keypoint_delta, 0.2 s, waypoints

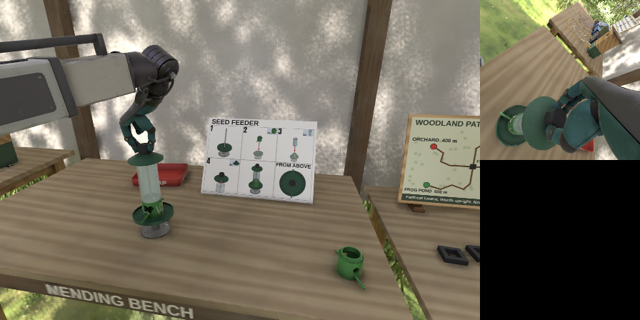R -266 236 710, 15 98 11, -95 11 28, 25, tips 17 25 122, 24 65 122, 6 65 121, -8 29 64, -17 31 56. Base. Camera 507, 0 36 93, 100 1 0

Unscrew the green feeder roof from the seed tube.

R504500498477502519503498495t499519493i499492498m500494498r500500499l500500501 B500500500
